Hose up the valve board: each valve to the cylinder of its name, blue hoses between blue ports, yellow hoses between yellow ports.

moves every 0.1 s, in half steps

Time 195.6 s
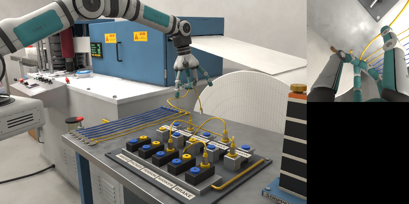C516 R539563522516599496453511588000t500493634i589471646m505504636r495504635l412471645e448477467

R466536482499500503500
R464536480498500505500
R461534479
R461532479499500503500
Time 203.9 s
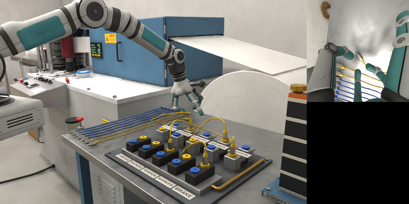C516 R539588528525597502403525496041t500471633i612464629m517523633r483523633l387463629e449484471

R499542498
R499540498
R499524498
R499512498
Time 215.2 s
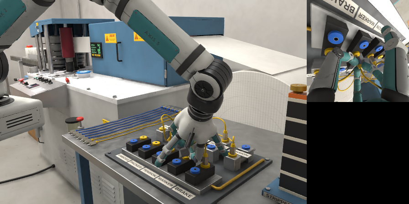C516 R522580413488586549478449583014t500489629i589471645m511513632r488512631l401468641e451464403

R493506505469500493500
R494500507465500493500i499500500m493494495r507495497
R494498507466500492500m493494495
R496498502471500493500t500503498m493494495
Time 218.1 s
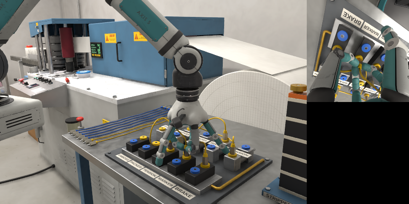C516 R522582412500600500475500597006t500491628i589471645m509514632r492500625l401468641e444454417

R498500501
R498498501t500509493r506499498
Rt500502497i506498497m495492494r502505502l496499497
R498498501t500487503i513496493m504504500r494516507l493498494
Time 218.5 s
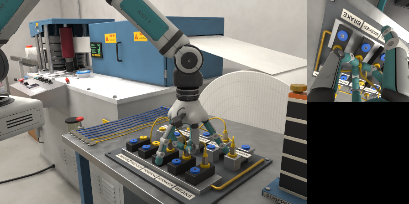C516 R522581412499600500475500597006t500491629i590471644m509514633r492501626l401468641e444454417

Rt500478505i518494489m510513502r489524508l487496489
Rt500476506i514496491m512515502r488525508l487496489
Ri512496491r487524507l488496490
Ri508498493m504506501r495511503
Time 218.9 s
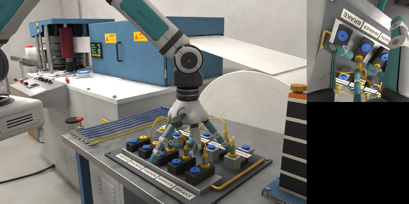C516 R522581412500600500475500597048t500468635i607465634m519526634r481525634l392465634e444454418

Rm501501500r499504501
Rr502499500l498499498
hold
R498496501
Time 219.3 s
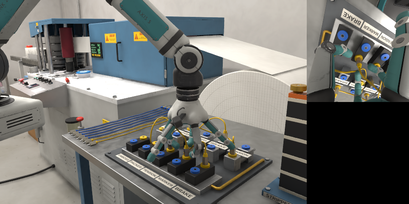C516 R522581412500600500475500597053t500466635i612464629m520527634r480528635l387463629e444454418

R496494502
R496492502r500499500
R496490500
R497486499
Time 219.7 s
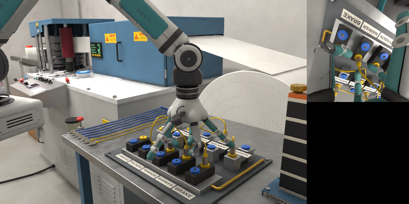C516 R521580412500600500475500597052t500466635i612464629m520527634r480528635l387463629e443453418

R498478501
R498472501
R496472502
R496476502
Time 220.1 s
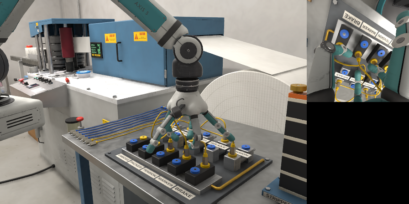C516 R521575413500600500475500597052t500465635i612464629m520527634r480527635l387463629e440451418

R498478501
R498474501
R497466499
R497460499
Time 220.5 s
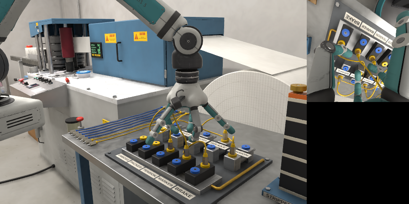C516 R521569413500600500475500597052t500465635i612464629m520527634r480527635l387463629e438449418

R498452501
R498442501t500502498m498499498r501499498
R496434502t500506498m497496498r503496498
R498432501
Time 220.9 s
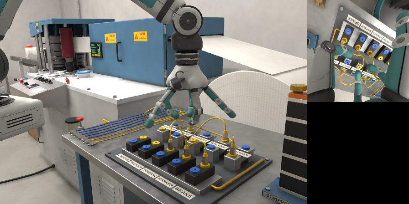C516 R521557413500600500475500597049t500467633i612464629m519526633r481526634l387463629e432445418

R498440501t500503500m500499500r501499500
R497452499t500502498i499500501m498498498r502497498l501500501
R497472499t500497500i500499500m499499500r501499500l500500499
Rt500501500m499499500
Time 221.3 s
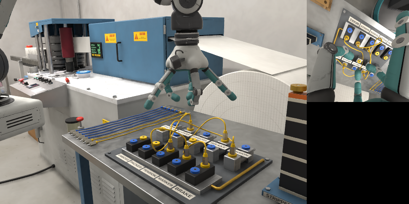C516 R521547413500600500475500597042t500471632i612464629m517523632r483523632l388463630e429442419

Rt500502499i499500502m497496498r503496498l501500500
R500500500t500499500i501500500m500500501r501500500l498500498
R495500504t500502500m499500500r500499500
R473500518497506499500t500500501m501502501r499502501
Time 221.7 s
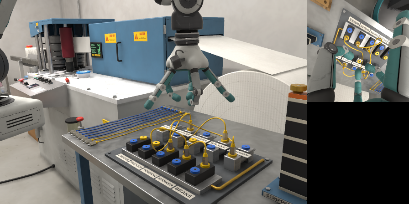C516 R521547413500600500475500597039t500471632i613463629m516522632r484522632l391465633e429443419

R447500535497512499500
R425502553495518498500
R410504564493526499500
R403504569494532500500
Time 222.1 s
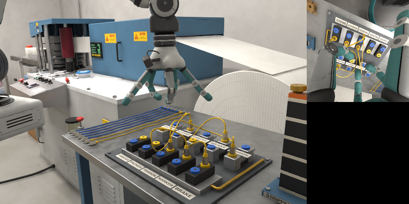C516 R506548424501600496489504599040t500472633i613463629m516523632r484523633l391465633e416437423

R401506569494536500500
R401506569492538501500
R401506569490540502500
R401506569491542504500
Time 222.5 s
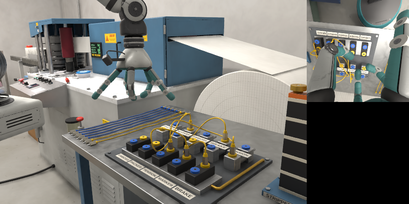C516 R484550439499599489518511598040t500472633i613463629m517523632r484523633l391465633e402432426

R403506569493544503500
R405508568493544505500
R403510569492542508500
R406516570492540508500
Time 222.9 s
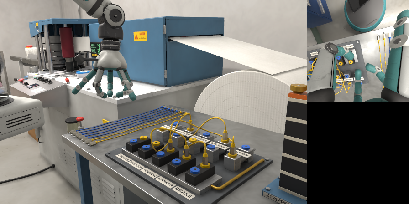C516 R462552454492598484549518585040t500472633i613463629m517523632r484523633l391465633e393431426

R408526566494538507500
R420548557496536506500
R437572546496532506500
R465594525499524507500
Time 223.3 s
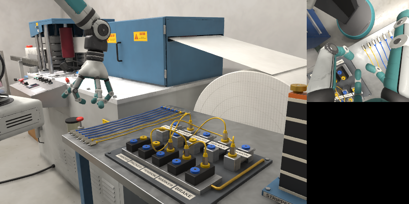C516 R444562467484597482569524568041t500472633i613463629m517523632r484523633l391465633e396432432

R490602508500518504500
R502594499
R504578498501504502500
R501558497
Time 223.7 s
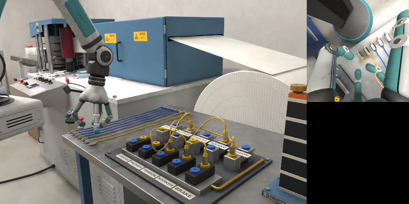C516 R442583468480596482574527562041t500472633i613463629m517523632r484523633l391465633e411438444

R499540498502500499500
R499518498
R499504498
hold
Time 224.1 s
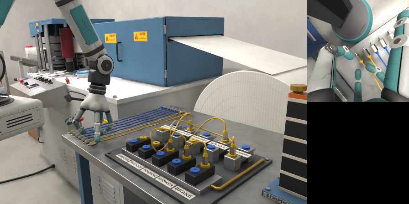C516 R442589468480597483574526562041t500472633i613463629m517523632r484523633l391465633e415440447

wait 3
R501498497
hold
R501500497
hold
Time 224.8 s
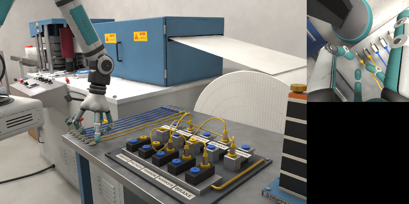C516 R443589468480597483574526562041t500472633i613463629m517523632r484523633l391465633e415440447

hold
hold
R499470498t500497500m502502500r498502500
R499440498t500495501m503504502r496504502
R499410498
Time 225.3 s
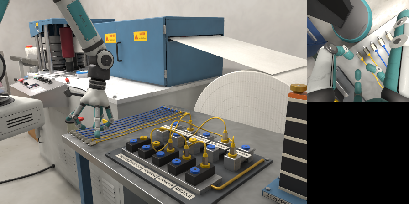C516 R443582468481597483574526562045t500469633i613463629m518525633r482525633l391465633e411437443

R499392498t500497501m502503502
R503380497500498500500
R512382488500494500500
R546412466502486499500
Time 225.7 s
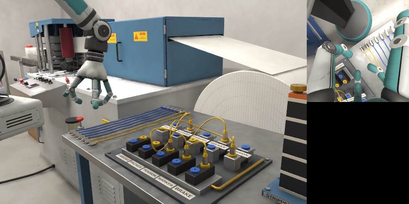C516 R444557467482597483573525564051t500467634i613463629m520527635r480527634l391465633e394431429

R582448442503476497500
R601476430505470496500
R604490426507464495500
R605498424506460493500
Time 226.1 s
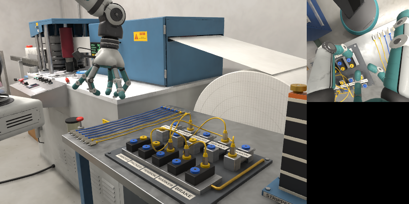C516 R464550453488598485558520579051t500466634i613463629m520527635r480527635l391465633e395431427

R605500424508458492500
R605500424508456494500
R605500424508454494500
R606502426509454496500
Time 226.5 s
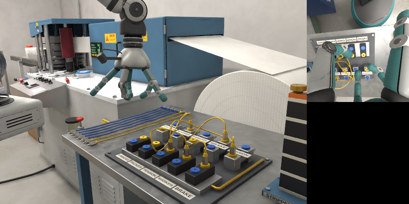C516 R487550437496599489529512595051t500466634i613463629m520527635r480527635l391465633e405433426

R606502426509456496500
R605506424509458496500
R601512425509460496500
R594530430508464499500
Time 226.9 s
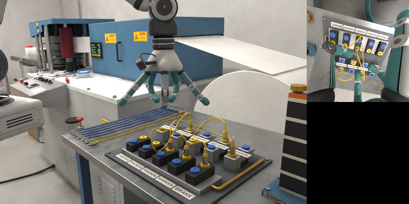C516 R510551421500600496498504600051t500466634i613463629m520527635r480527635l391465633e421439422

R581550440506470500500
R550568464504480498500
R518574486501488497500
R501562497501494497500
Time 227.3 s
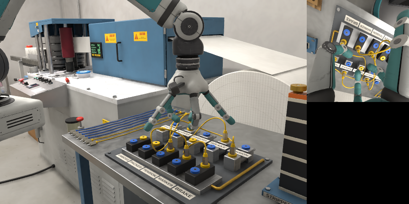C516 R522564413499600500481500598051t500466634i613463629m520527635r480527635l391465633e436447418

R498546501
R498534501
R497528499
R497522499
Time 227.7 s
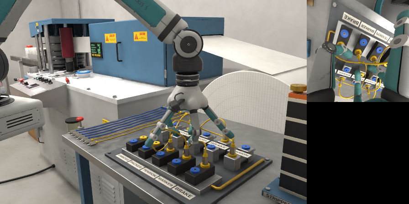C516 R522573413500600500480500598051t500466634i613463629m520527635r480527635l391465633e440450418

R498516501
R498512501
R497508499t500503499m499499498r501499498
R497504499t500506499m497496498r503496498
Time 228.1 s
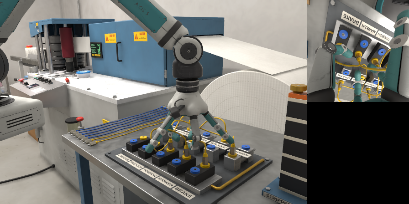C516 R522576413500600500480500598050t500467634i613463629m520527634r480527634l391465633e441451418

Rm495493498r505493498
R498500501t500504499m497496499r503496499
Rt500505500m497496500r503496500
Rt500498501m500499500r501500500
